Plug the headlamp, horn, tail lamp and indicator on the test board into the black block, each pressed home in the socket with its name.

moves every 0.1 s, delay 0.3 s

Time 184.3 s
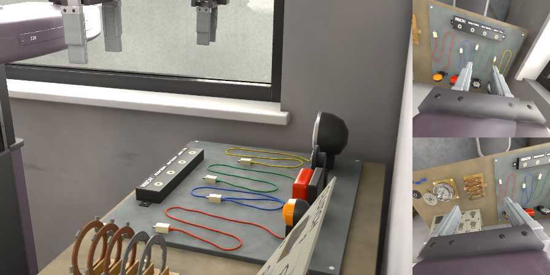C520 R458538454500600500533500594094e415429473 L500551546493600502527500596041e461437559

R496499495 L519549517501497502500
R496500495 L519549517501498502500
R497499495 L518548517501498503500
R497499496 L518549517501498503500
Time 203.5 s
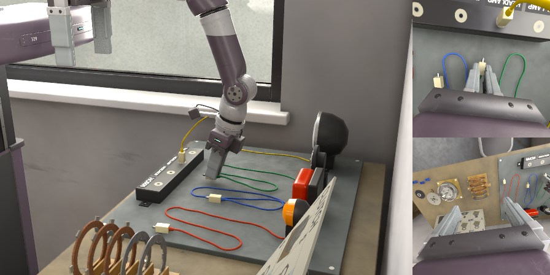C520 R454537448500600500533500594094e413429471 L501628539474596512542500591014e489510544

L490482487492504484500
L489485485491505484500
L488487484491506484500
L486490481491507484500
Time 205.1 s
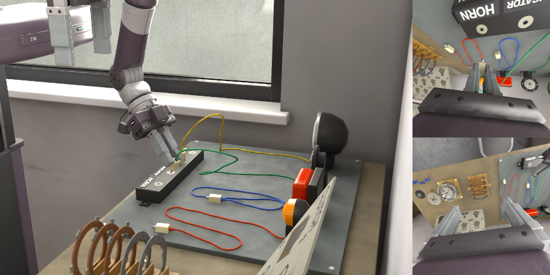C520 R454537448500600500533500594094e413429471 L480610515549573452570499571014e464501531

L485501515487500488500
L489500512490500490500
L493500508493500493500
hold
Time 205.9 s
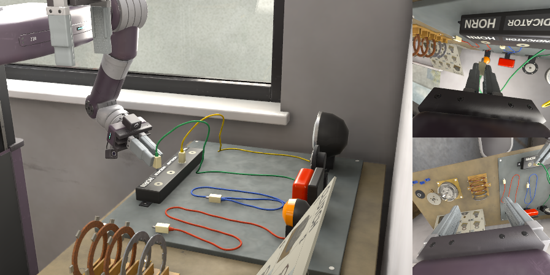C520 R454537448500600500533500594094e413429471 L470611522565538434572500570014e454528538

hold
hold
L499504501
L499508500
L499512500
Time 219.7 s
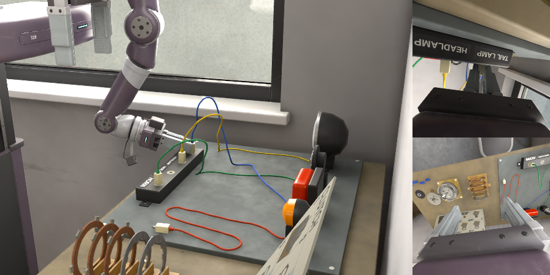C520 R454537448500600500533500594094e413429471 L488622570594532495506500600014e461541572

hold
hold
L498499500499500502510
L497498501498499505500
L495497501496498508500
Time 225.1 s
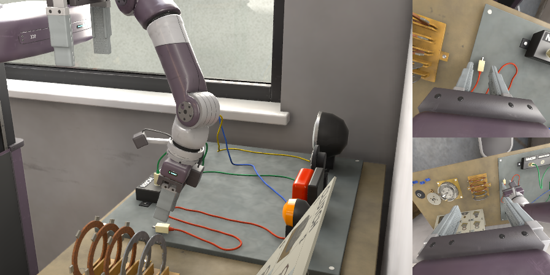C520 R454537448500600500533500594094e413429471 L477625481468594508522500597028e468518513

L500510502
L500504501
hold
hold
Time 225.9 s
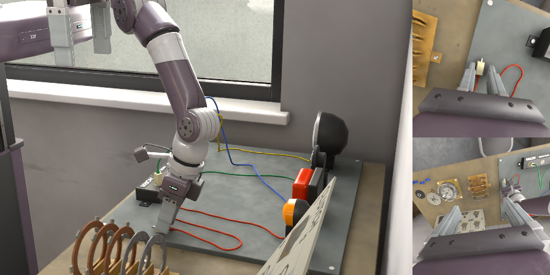C520 R454537448500600500533500594094e413429471 L477632482468594508522500597026e467526514

L499498501499500499500
L500492501499501496500
L500483501500502493500
L500470501500502488500
L500458503499503484500
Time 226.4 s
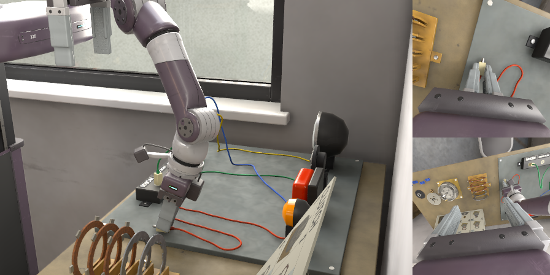C520 R454537448500600500533500594094e413429471 L477631482468595507522500597014e467525514

L500448505496505483500
L501444508494505485500
L503443511491506487500
L506444515488506489500
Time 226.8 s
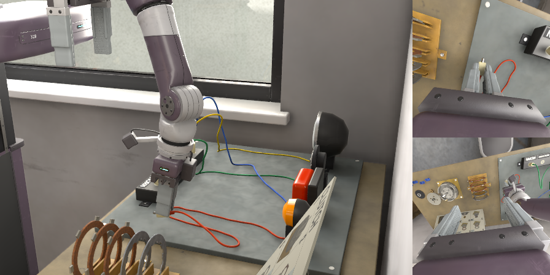C520 R454537448500600500533500594094e413429471 L477618482488599506526497596014e463497509

L508448520486505489500
L511454525486504488500
L514463530486503486500
L516472535487501485500
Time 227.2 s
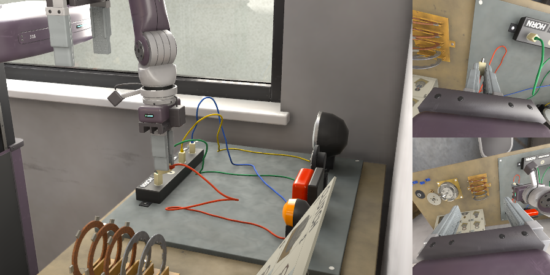C520 R454537448500600500533500594094e413429471 L479597486505600493533505594014e461476513

L518482540488499483500
L519491542490497482500
L518498543491496482500
L514503542492496481500
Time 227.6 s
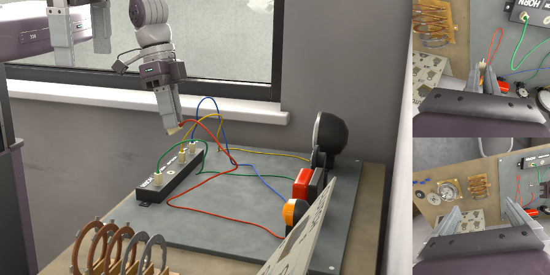C520 R454537448500600500533500594094e413429471 L485580499525592471540518590014e461459529

L508507540493497480500
L503512538494498480500
L495519535495499480500
L487526532496500479500
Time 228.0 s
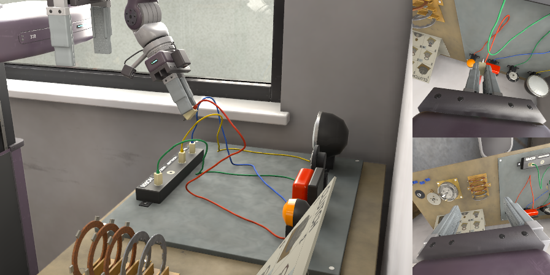C520 R454537448500600500533500594094e413429471 L491580516549578461541519589014e469468536

L478533527496502479500
L472538523497503480500
L470541521498503481500
Re500499500 L472541518498503483500e469575520
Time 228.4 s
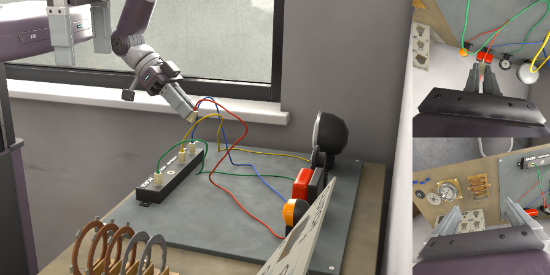C520 R454537448500600500533500594094e413429471 L490587528566561457545514588014e473488539

Re501499500 L479533513499503487500e469553522
Re501499499 L487522509500502491500e477532516
L494512504e487514508
Le496504503
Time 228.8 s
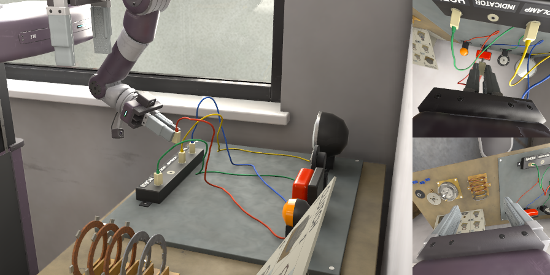C520 R454537448500600500533500594094e413429471 L478605537579537451552503585014e462528547

hold
hold
hold
hold
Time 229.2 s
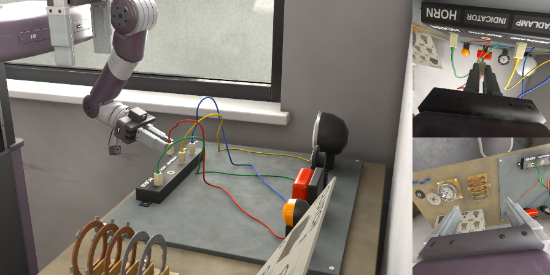C520 R454537448500600500533500594094e413429471 L476610538580533450553500585014e458532549

hold
hold
L499499500
hold
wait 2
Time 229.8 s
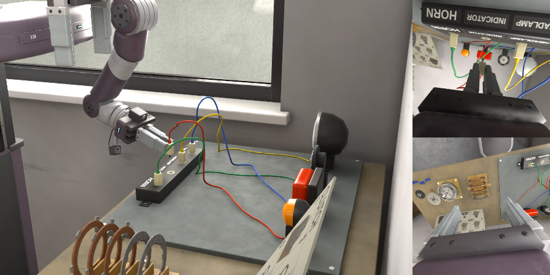C520 R454537448500600500533500594094e413429471 L476610538580533450553500585014e459531549

L499505500
L499511500
L499515500e493510508
L500516500
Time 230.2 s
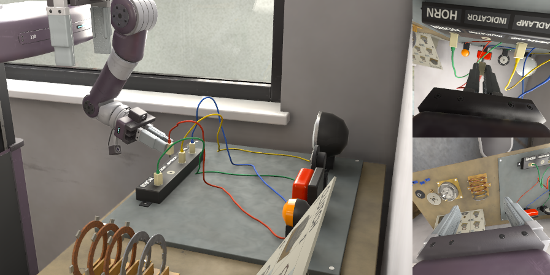C520 R454537448500600500533500594094e413429471 L476610538580533450553500585014e458531548

L499515501
L499512501
L499508501
L499507500
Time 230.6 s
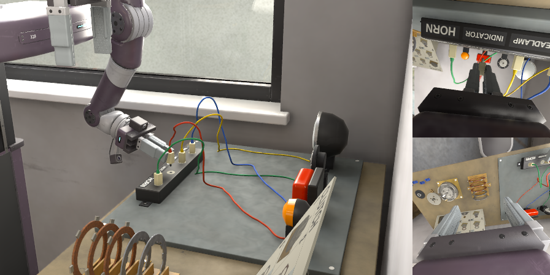C520 R454537448500600500533500594094e413429471 L476617538580533450553500585014e455537550

L499508500
L499510500
L500511500501501502500
L500512500502501504500
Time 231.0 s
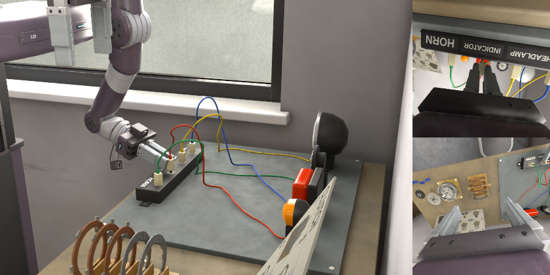C520 R454537448500600500533500594094e413429471 L476620538580532450553500585014e454540550

L500509500
hold
L500505500502500503500
L499501500501500502500
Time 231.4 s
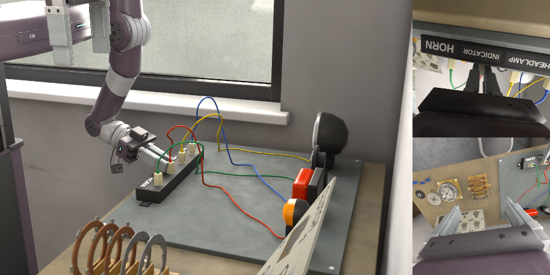C520 R454537448500600500533500594094e413429471 L476622538580531449554500584014e454542552

L499499500501500501500
L499498500
hold
hold
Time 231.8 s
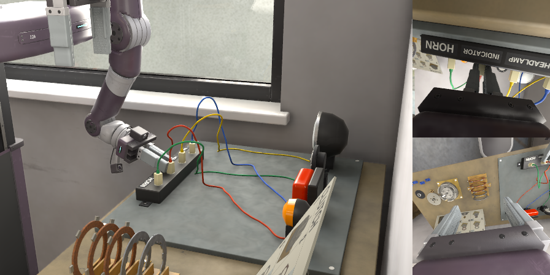C520 R454537448500600500533500594094e413429471 L476622538580532450553500585014e454541551

L499498500500500499518
hold
hold
hold
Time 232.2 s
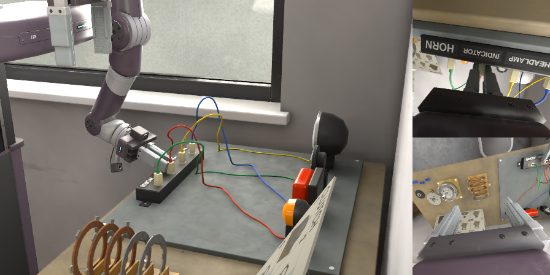C520 R454537448500600500533500594094e413429471 L476622538580533450553500585026e454541550

L498498502500500501504
L495495504501500503500
L490489507503500506512
L484482510505500508500
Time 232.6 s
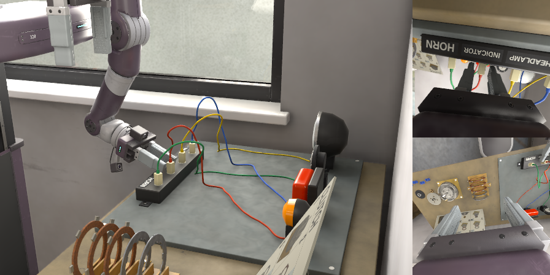C520 R454537448500600500533500594094e413429471 L476621538580533450553499585036e454541550

L485482509505500507500
L491490505503500504500e508489497
Le511502498
L496494503501500502519e509498497
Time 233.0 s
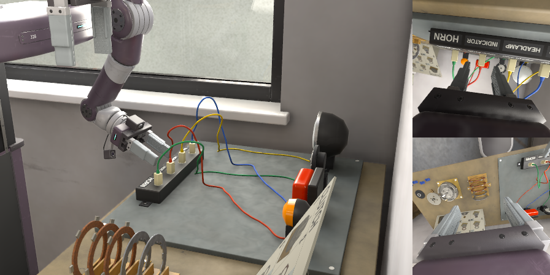C520 R454537448500600500533500594094e413429471 L471616541576543452553500585048e456534550

Re500498500 L490482506502500504500e510487494
L488480508503500505500e510485494
L493489504e507494495
Le505503496
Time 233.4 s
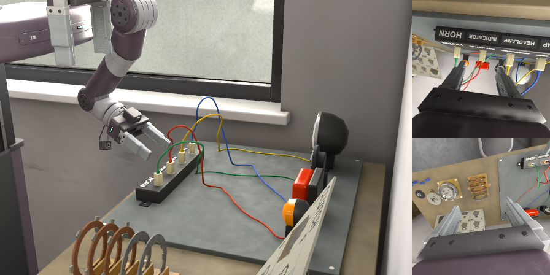C520 R454537448500600500533500594094e413429471 L468611543574549453554500584067e460529547

Re498501501 L498497501500500500527e506505496
L496492503501500501500e506499496
L495492503501500501500e504497497
L497496502
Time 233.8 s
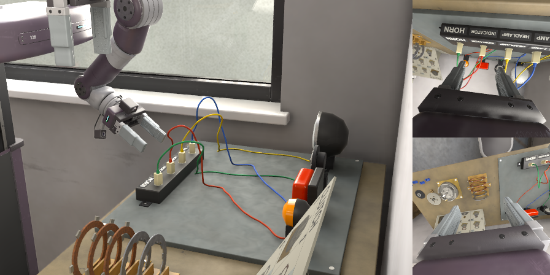C520 R454537448500600500533500594094e413429471 L467609544572552454554500584082e462527546

L499499501500500500500
hold
hold
hold
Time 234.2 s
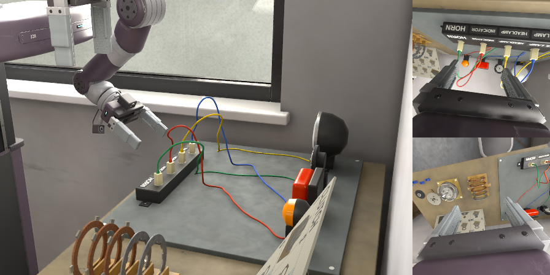C520 R454537448500600500533500594094e413429471 L465606544572553455554500584094e464527544

hold
hold
hold
hold
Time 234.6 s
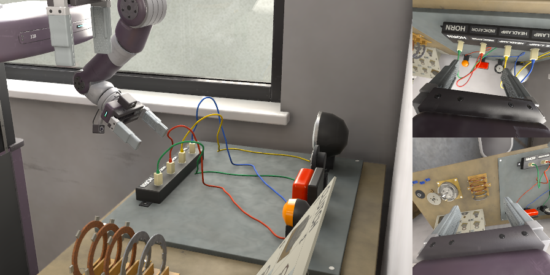C520 R454537448500600500533500594094e413429471 L466606544572553455554500584094e464527545

hold
hold
hold
hold
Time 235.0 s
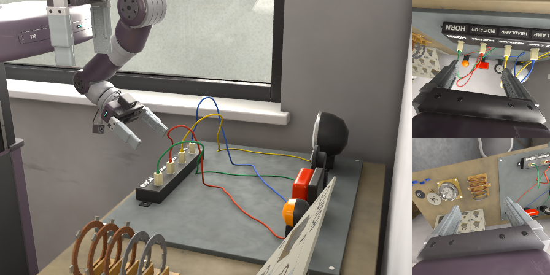C520 R454537448500600500533500594094e413429471 L466606544572553455554500584094e464527545

done
